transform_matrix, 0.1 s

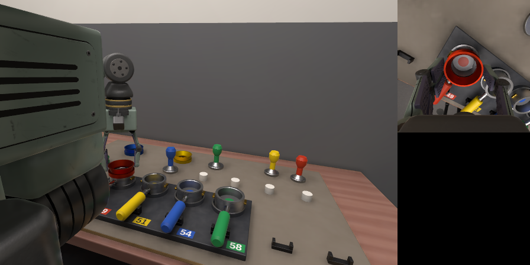R 534 126 89, 0 0 -100, 58 -81 0, 67. Base. Camera 78 -225 336, 92 27 -27, 30 -95 6
matrix: 0.812 0.584 -0.002 0.534 0.584 -0.812 -0.001 0.126 -0.002 0.000 -1.000 0.089; gripper: 0.067
base: 0.000 0.000 0.000

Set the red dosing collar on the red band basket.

matrix: 0.812 0.584 0.000 0.534 0.584 -0.812 -0.001 0.126 -0.001 0.000 -1.000 0.085; gripper: 0.064
